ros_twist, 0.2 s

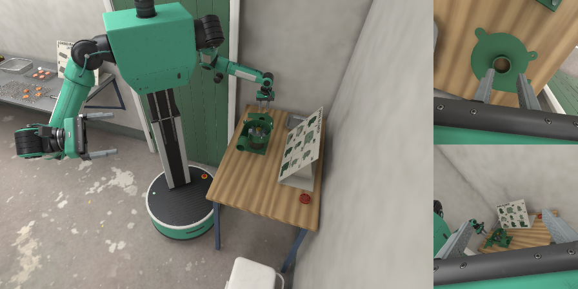R 480 -226 646, 9 99 -11, 91 -13 -40, 110. L -3 630 140, 1 -1 -100, -43 -90 0, 35. Base. Camera 1106 -127 1151, -65 25 -72, 37 93 -2

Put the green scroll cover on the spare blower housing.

right_twist: {linear: {x: 0.000, y: 0.003, z: 0.001}, angular: {x: 0.00, y: 0.00, z: 0.00}}
right_gripper: {position: 0.110}
left_twist: {linear: {x: -0.086, y: 0.064, z: -0.137}, angular: {x: 0.01, y: 0.01, z: -0.60}}
left_gripper: {position: 0.035}
cmd_vel: {linear: {x: 0.000, y: 0.000}, angular: {z: 0.00}}
